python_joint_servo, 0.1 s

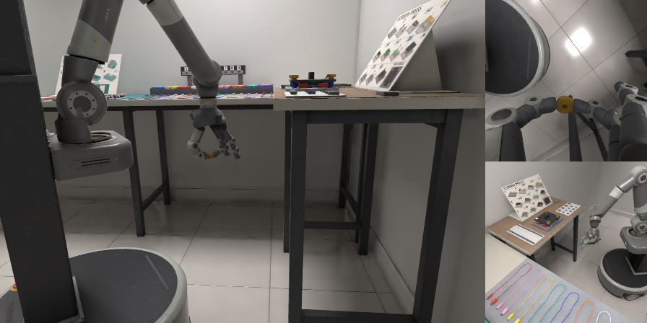R joints 7 13 8 133 -13 40 -17, 440 -2 635, 0 0 -100, 99 15 0, 24, tips 0 -27 158, 30 96 176, 0 20 160, -30 95 176. Torso joints 461. Base. Camera -47 -997 909, 51 82 -26, 85 -53 -2
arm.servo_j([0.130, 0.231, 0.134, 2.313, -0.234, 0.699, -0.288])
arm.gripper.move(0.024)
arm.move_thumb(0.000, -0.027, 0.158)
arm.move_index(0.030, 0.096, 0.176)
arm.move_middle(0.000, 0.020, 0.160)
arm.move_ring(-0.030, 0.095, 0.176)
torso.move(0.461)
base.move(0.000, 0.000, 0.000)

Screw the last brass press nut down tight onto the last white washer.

arm.servo_j([0.129, 0.239, 0.133, 2.313, -0.234, 0.690, -0.285])
arm.gripper.move(0.009)
arm.move_thumb(0.000, -0.022, 0.155)
arm.move_middle(0.000, 0.012, 0.156)
arm.move_ring(-0.030, 0.095, 0.177)
torso.move(0.485)
